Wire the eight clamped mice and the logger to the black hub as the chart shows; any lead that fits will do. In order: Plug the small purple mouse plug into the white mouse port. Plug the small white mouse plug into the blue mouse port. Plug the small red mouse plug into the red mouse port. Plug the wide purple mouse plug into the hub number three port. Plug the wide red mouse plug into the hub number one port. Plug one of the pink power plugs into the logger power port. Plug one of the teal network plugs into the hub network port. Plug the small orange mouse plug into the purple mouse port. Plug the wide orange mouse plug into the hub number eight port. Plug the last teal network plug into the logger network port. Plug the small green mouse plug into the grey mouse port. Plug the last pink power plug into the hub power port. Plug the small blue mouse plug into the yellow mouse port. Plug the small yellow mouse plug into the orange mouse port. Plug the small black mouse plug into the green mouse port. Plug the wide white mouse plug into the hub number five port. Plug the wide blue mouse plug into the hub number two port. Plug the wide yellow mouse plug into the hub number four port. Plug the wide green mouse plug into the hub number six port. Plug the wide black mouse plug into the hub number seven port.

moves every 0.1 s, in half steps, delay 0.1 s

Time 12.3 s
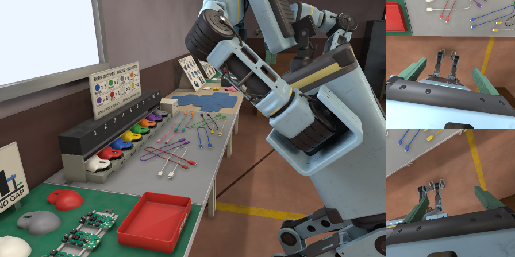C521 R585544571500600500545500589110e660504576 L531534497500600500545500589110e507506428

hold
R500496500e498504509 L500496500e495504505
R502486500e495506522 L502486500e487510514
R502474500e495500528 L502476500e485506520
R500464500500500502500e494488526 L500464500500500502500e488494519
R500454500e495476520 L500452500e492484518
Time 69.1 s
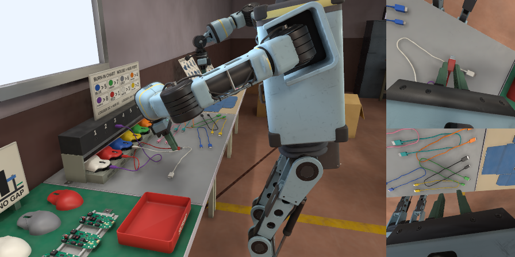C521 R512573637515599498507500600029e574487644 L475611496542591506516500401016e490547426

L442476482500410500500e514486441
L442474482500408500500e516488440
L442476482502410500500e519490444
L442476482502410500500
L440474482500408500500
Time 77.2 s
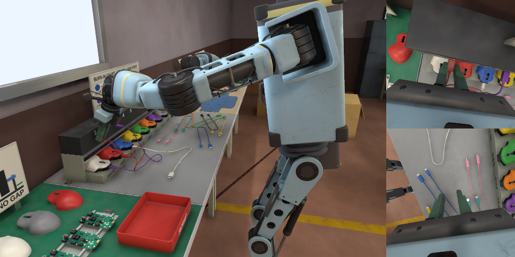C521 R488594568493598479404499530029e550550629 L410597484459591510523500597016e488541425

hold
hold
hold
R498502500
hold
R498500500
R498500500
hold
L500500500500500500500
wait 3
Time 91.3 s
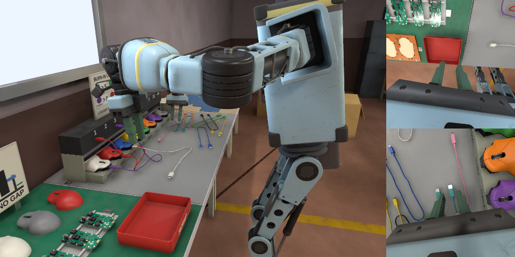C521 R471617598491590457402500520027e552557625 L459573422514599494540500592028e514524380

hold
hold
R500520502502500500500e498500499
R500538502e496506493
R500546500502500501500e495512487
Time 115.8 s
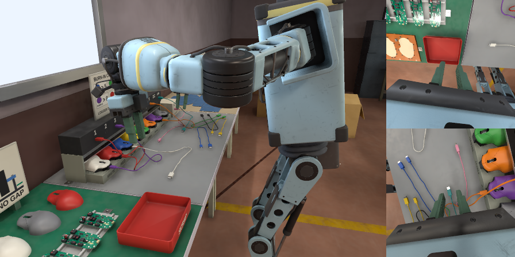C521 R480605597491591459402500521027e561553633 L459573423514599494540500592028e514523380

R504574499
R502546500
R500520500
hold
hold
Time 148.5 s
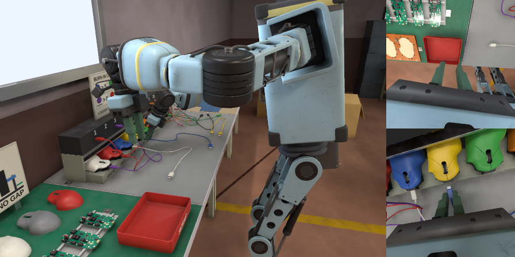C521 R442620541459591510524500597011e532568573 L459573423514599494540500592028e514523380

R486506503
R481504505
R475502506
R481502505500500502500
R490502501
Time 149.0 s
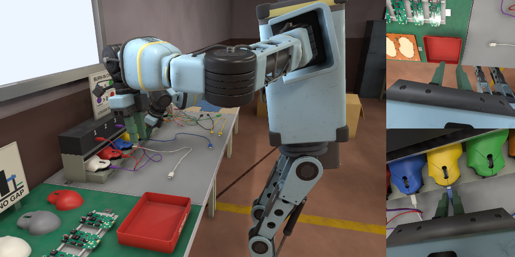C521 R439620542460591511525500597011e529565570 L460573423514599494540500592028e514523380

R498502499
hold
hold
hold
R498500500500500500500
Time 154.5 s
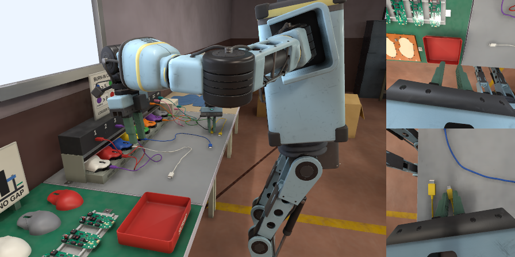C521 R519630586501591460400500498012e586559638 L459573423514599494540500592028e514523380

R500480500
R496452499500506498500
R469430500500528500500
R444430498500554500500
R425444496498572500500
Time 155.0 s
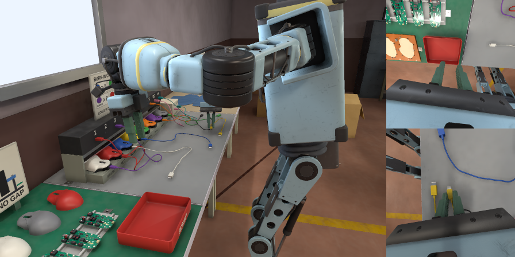C521 R515620585495592460401500512011e585556639 L459573423514599494540500592028e514523380

R417458496498580500500
R414466495498582500500
R414466495500582500500
R415468497500584500500
R413468497500586502500
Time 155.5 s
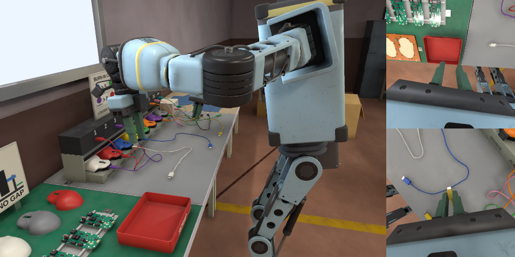C521 R492609584470591473435501576011e576561634 L459573423514599494540500592028e514523380

R415468497500584502500
R415470497500584500500
R411480498500582500500
R411500498502576501500
R426540500502554501500
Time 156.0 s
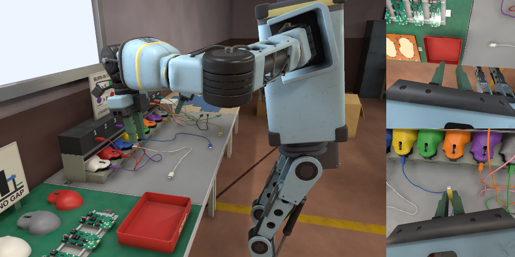C521 R469602584458591502506501600011e555569617 L459573423514599494540500592028e514523380

R446574505500528500500
R465580509
R479562507
R490536502
hold
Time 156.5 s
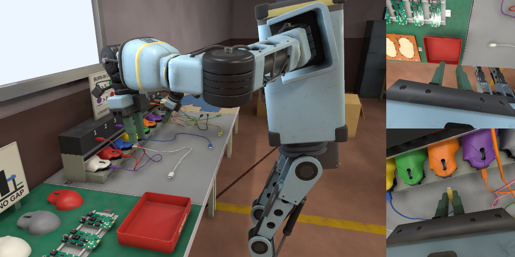C521 R457617585459591510525500597011e551572608 L459573423514599494540500592028e514523380

hold
hold
hold
hold
R486508503502500500500
R476514504502502501500
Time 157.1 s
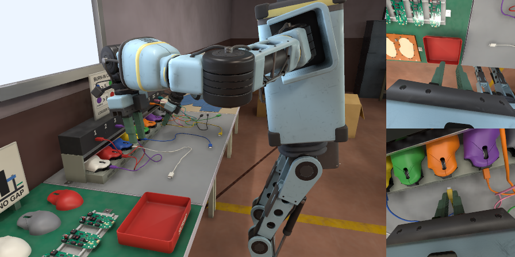C521 R456618586459591510524500597011e550572607 L459573423514599494540500592028e514523380

R474510502
R481504505
R484502504
R486506503
R481504505
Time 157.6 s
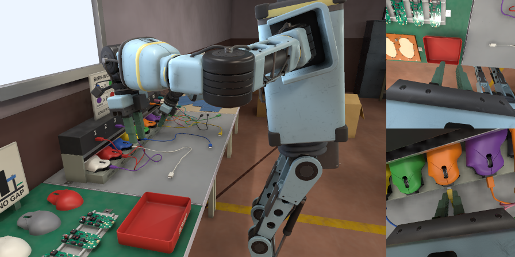C521 R451620586459591511525500597011e547571604 L459573423514599494540500592028e514523380

R477502508
R483502504
R492502502
R496502501
hold
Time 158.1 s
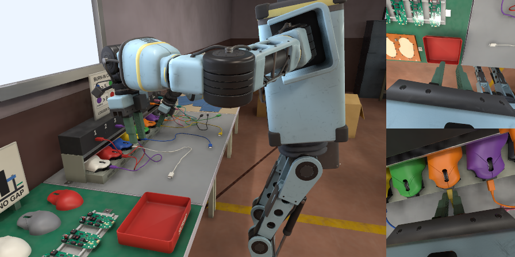C521 R450620587459591511525499597011e545570604 L459573423514599494540500592028e514523380

hold
R500500500500500500500
hold
hold
hold
R498500500500500500514
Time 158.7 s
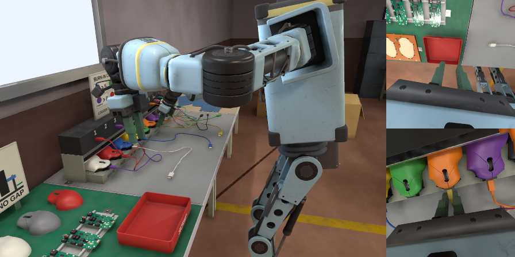C521 R450620587459591511525499597011e546570604 L459573423514599494540500592028e514523380

hold
hold
hold
hold
R502478500
R506448499
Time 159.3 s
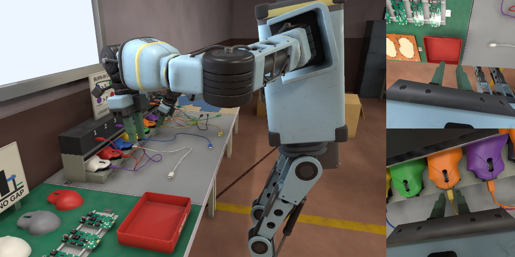C521 R450619587459591511525499597025e545570604 L459573423514599494540500592028e514523380

R510414498
R516394500500502500500
R527394516500510500500
R540408535500520500500
R558452560500532498500e532492544
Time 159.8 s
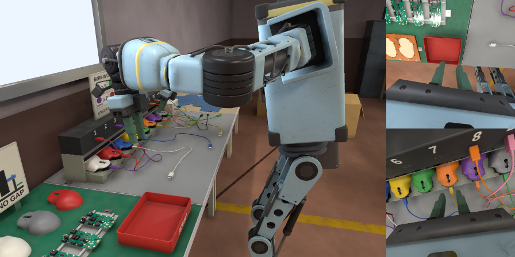C521 R455595588459590513530500596025e546565611 L459573422514599494540500592028e514523380

R572496583500542498500
R577524594500546498500
R577528594500548500500
R577528594500548500500
R577528592500548498500
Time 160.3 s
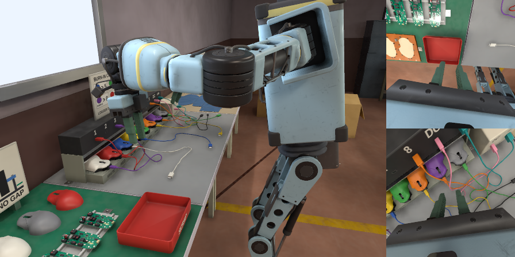C521 R474596610467590527564500577025e563568622 L459573423514599494540500592028e514523380

R577530592500546498500
R577530594501546498500e566498531
R577530594502546500500e563494529
R577530592500548500500e562494526
R578532590500548500500
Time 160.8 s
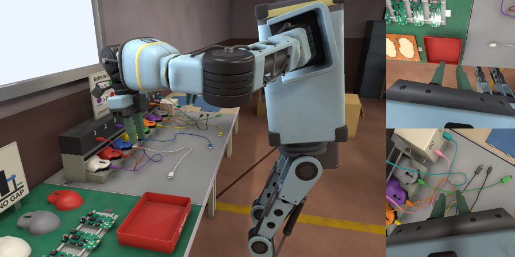C521 R494603635482591538590500543025e580568630 L459573423514599494540500592028e514523380

R576530590500546500500
R576532590500544498500
R573536587500544498500
R555544564502534500500
R531548533502518500500
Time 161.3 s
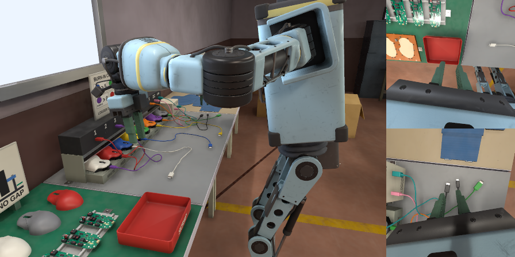C521 R514612658499591541600500503025e593567632 L459573423514599494540500592028e514523380

R511534512500506500500
R503514503500502500500
hold
hold
R499518496
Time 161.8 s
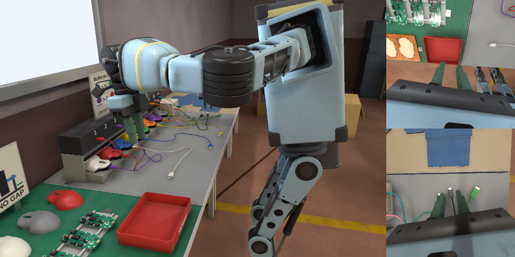C521 R517618661501591542600500497025e593568631 L459573423514599494540500592028e514523380

R497538495
R497548497
R498542499e496508491
R500534498
R500524498
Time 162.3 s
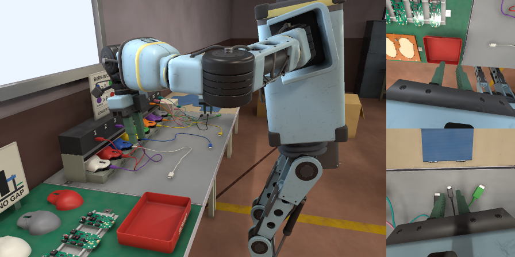C521 R516628660501591542600500497025e592571629 L459573423514599494540500592028e514523380

hold
R500506500
hold
hold
R500506500500498500474
hold
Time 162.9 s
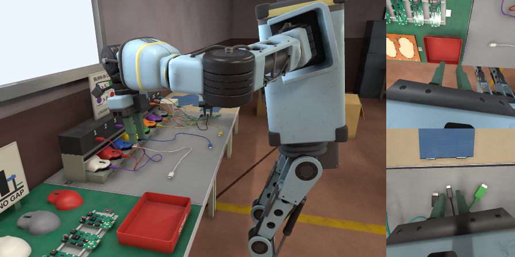C521 R516629660501591542600500497025e592571628 L459573422514599494540500592028e514523380

R500506500498500499500
hold
hold
hold
R500490500500500500500
R500462502
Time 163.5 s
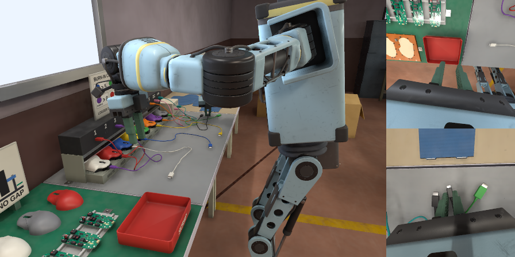C521 R516629660501591542600500498011e592571628 L459573422514599494540500592028e514523380

R492430494500496500500
R483410473500490500500
R468418446500480500500
R453444421500470500500e474496502
R445470403500462500500
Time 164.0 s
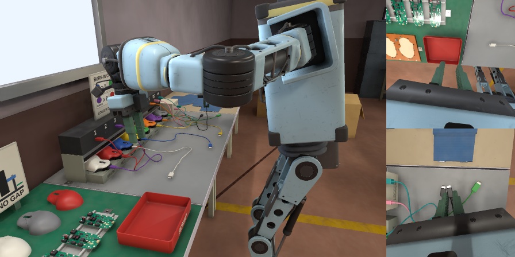C521 R511611652496591542600500509011e590568631 L459573423514599494540500592028e514523380

R441478397500460500500
R441478397498460500500
R441480397498460500500
R441480397500460500500
R441480397500460500500
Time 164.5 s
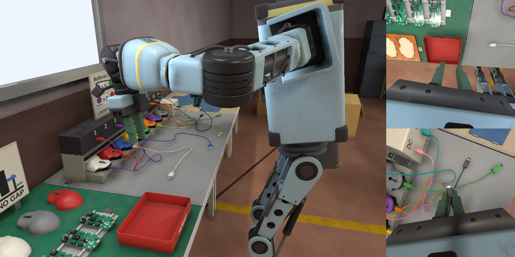C521 R496605625482591538590500544011e577572625 L459573423514599494540500592028e514523380

R441482397500460500500e441504470
R441482395498460500500e440502468
R441480397498460500500e439502464
R443484397500460500500e438502460
R443494397500460502500e442500457
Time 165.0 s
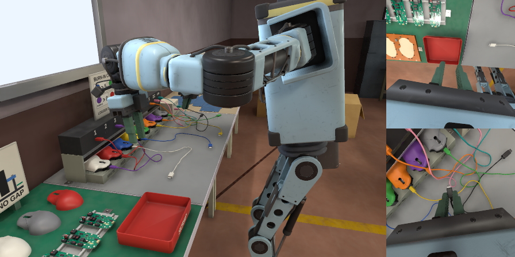C521 R480600598470591528568500574011e560573616 L459573423514599494540500592028e514523380

R443510397499460502500e449500453
R444528401498462500500e455504452
R447544404500464500500e460506448
R447556410500466500500e465506449
R441556420499466502500
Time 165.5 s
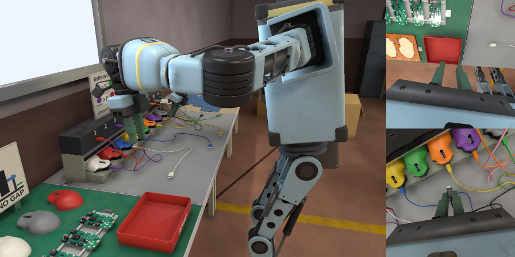C521 R465607571462591517538499592011e548573602 L459573423514599494540500592028e514523380

R441554445498474500500
R443542479
R459526500
R481512507
hold
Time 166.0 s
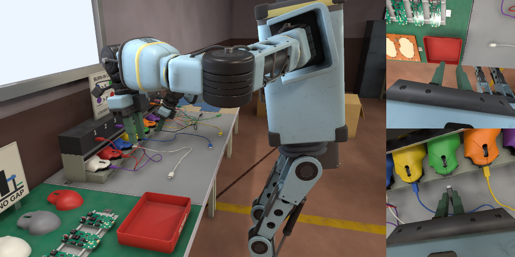C521 R451617562460591510524500597011e541572594 L459573423514599494540500592028e514523380

R502502501500500500500
hold
hold
R490506502500500502500
R480512503
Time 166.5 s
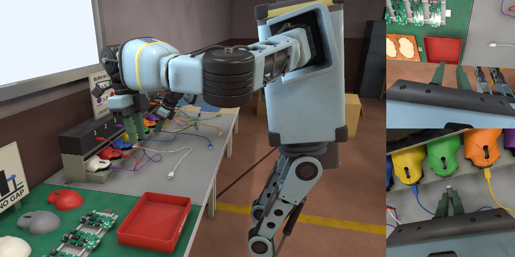C521 R451618563459591510524500597011e541572594 L459573423514599494540500592028e514523380

R478510503
R481504505
R484502504
R486504503
R483504504
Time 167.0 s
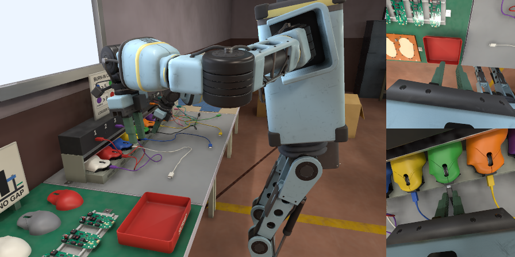C521 R446620564459591510524500597011e538571591 L459573423514599494540500592028e514523380

R475500506
R477498508501502504500
R483498506
R485498506
hold
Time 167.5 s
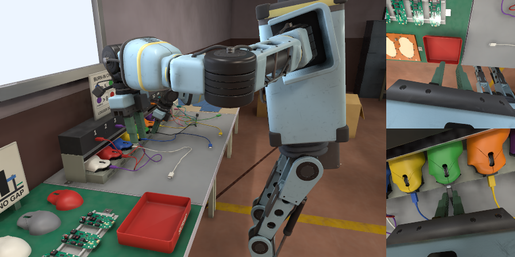C521 R446620563461591510525500597011e537570590 L460573422514599494540500592028e514523380

hold
hold
R490498502
R495496503
hold
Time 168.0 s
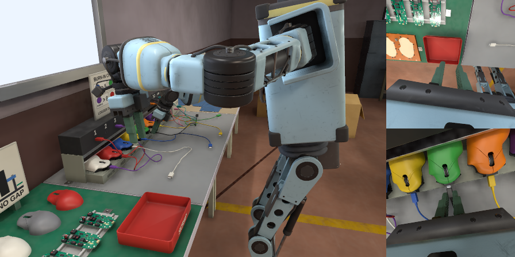C521 R446620563460591510525500597011e538570591 L459573423514599494540500592028e514523380

R495494503
R495496503
R495498505
R495502505
R495504505
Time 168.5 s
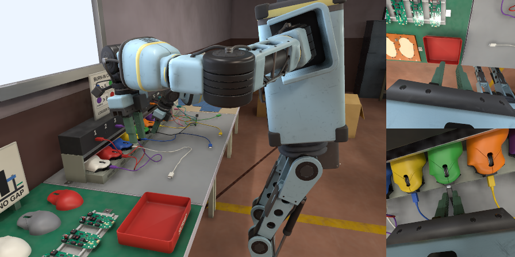C521 R446620563459591510524500597011e538571591 L459573422514599494540500592028e514523380

R495506503
R494506501
R494502500
R493500498
R494496500
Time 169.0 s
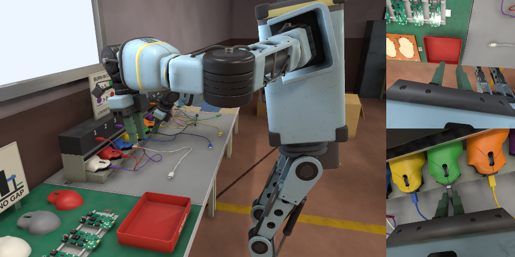C521 R446620563459591511525500597011e538571590 L459573423514599494540500592028e514523380

R492494500
R492496502
R489496505
R479498507
R473498509
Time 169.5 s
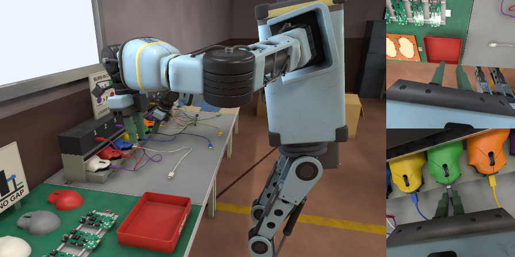C521 R446620563460591510525500597011e537570590 L460573423514599494540500592028e514523380

R475498508
R481498507
R483498506
hold
hold
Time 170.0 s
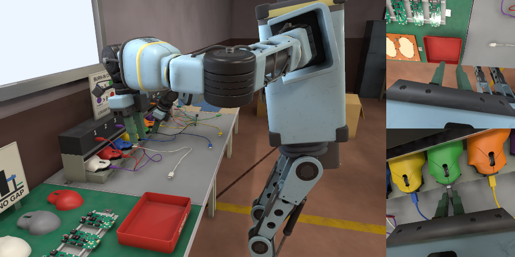C521 R446620563461591510525500597011e537570590 L460573423514599494540500592028e514523380

R493498504
R502496501
R516494498
R526492496
R521496495
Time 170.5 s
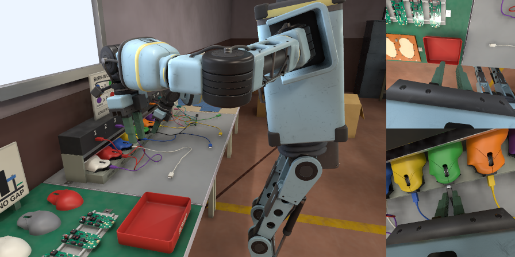C521 R448619563458590511525500597011e540572592 L459573423514599494540500592028e514523380

R508498498
hold
hold
R492500502
R484502504500500498500
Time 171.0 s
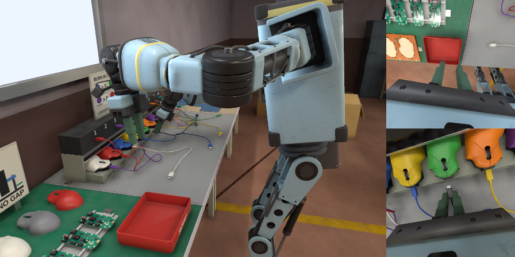C521 R450619563458590511525500597011e541572592 L459573423514599494540500592028e514523380

R481502505
R482502502
R486500501
R490498502e492490502
R492498502
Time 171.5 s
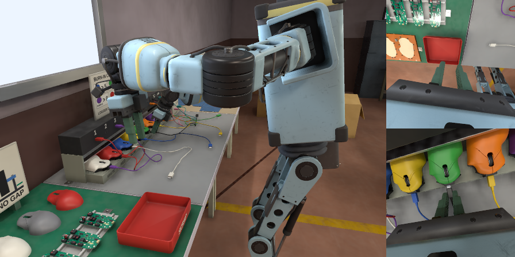C521 R446620563460591510525500597011e538570590 L459573423514599494540500592028e514523380

R492500500
R492502500
R492504500
R492504502
R491504504
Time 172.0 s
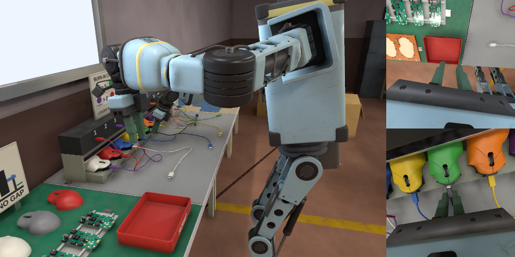C521 R446620563460591510525500597011e538570590 L460573423514599494540500592028e514523380

R492502508
R492500510
R492498510
R492496508
R489496507
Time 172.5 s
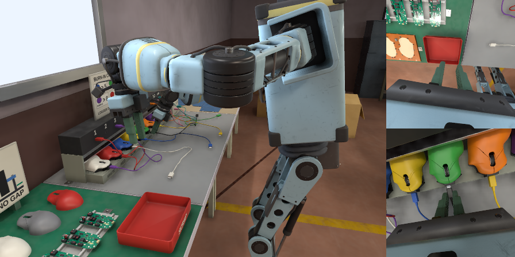C521 R446620563460591510524500597011e538570591 L459573422514599494540500592028e514523380

R485498506
R477498508
R469498510
R473500509501500506500
R480498509
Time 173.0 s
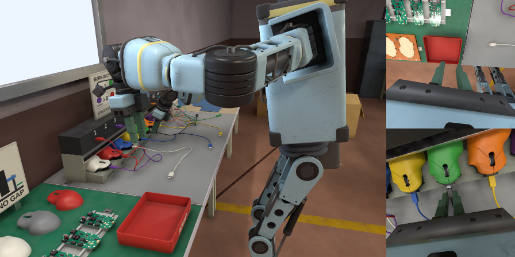C521 R446620563462592510524500597012e536569589 L460573422514599494540500592028e514523380

R481498507
R481498507
hold
hold
R491498504
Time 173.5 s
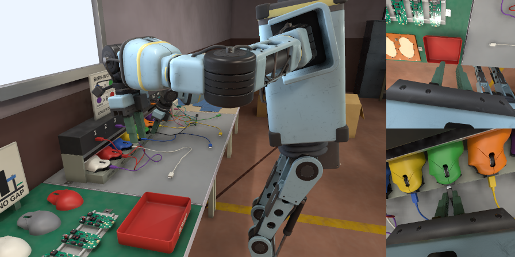C521 R446620563462592510524500597011e537569590 L460573422514599494540500592028e514523380

R500498502
R512494499
R522490497
R520496497
R508498498
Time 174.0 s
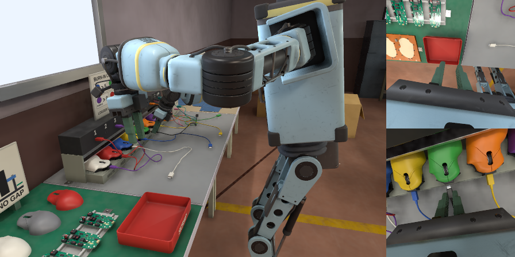C521 R449619563459591510524500597011e540572592 L459573423514599494540500592028e514523380

hold
hold
R494502501
R490504502
R486504501
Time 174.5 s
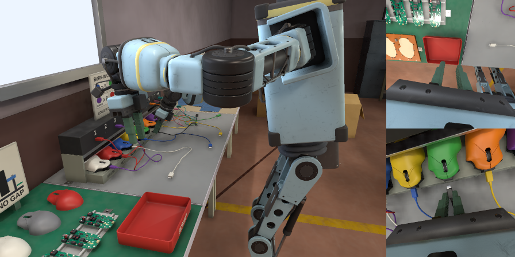C521 R449619563459591511524500597011e540571592 L459573423514599494540500592028e514523380

R484500502
R486498503
R490498502
R495500505
R496502507
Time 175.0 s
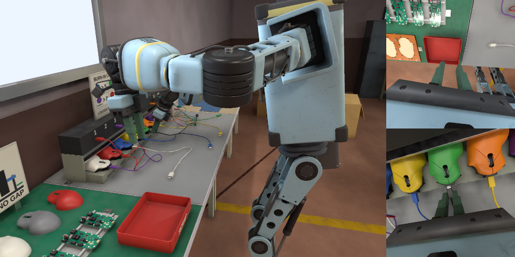C521 R446620564460591510524500597011e538570591 L459573423514599494540500592028e514523380

R496504507500502502500
R496508507
R493508504
R494506500
R493506496
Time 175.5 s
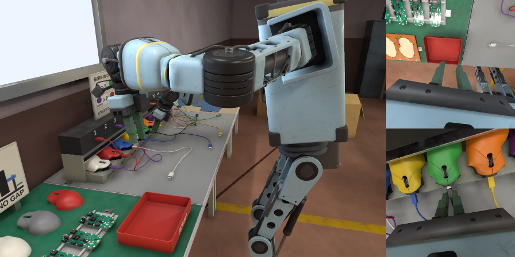C521 R446620564459591511525500597011e538570590 L460573423514599494540500592028e514523380

R492504494
R492500494
R492498494
R491498498
R490500501
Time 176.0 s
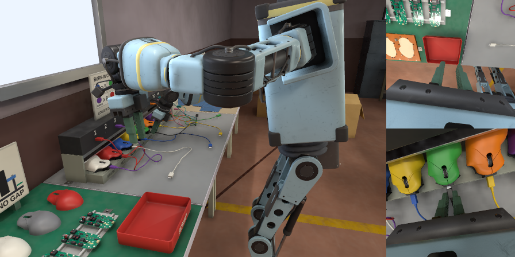C521 R446620564460591512526499597011e537570590 L459573423514599494540500592028e514523380

R480500503
R472502505
R480502501
R491500498
hold
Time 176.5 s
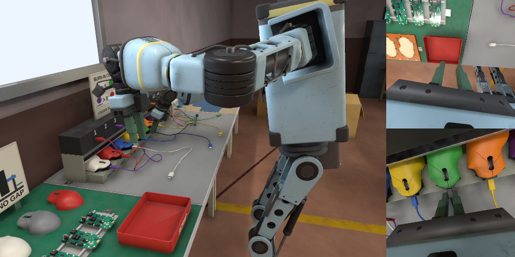C521 R444620564460591511525499597011e537569589 L460573423514599494540500592028e514523380

R493500498
hold
hold
R498500500500500500500
hold
hold
